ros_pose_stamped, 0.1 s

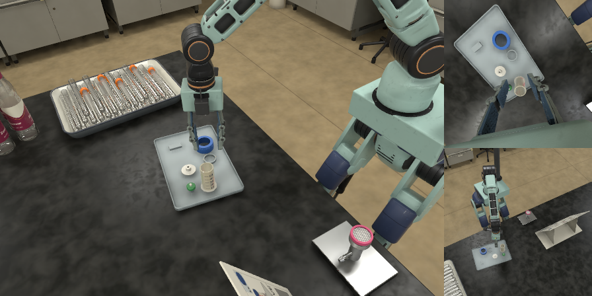R 507 -215 136, 0 0 -100, -84 54 0, 52. Base. Camera 812 403 763, -35 -63 -69, -85 53 -5
pose: {position: {x: 0.5065, y: -0.2149, z: 0.1358}, orientation: {x: -0.478, y: 0.878, z: 0.001, w: 0.002}}
gripper: {position: 0.0516}
base: {forward: 0.0000, left: 0.0000, turn_left: 0.000}

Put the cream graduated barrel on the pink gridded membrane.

pose: {position: {x: 0.5278, y: -0.1898, z: 0.1292}, orientation: {x: -0.479, y: 0.878, z: 0.002, w: 0.001}}
base: {forward: -0.0001, left: 0.0000, turn_left: 0.000}
